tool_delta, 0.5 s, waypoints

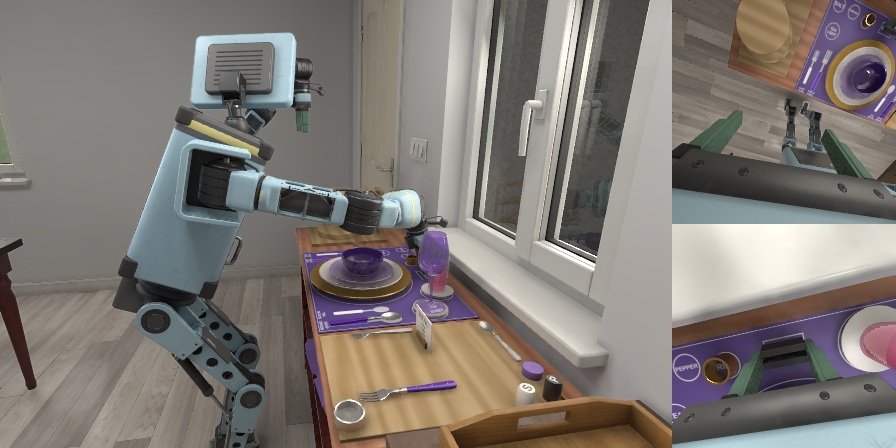R 291 485 1135, 26 97 4, 16 0 -99, 56. L -126 54 1418, 0 100 0, 28 0 -96, 110. Base. Camera 524, 0 29 96, 100 1 0

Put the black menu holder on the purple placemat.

R495500517500500500490 L500500500 B500500500
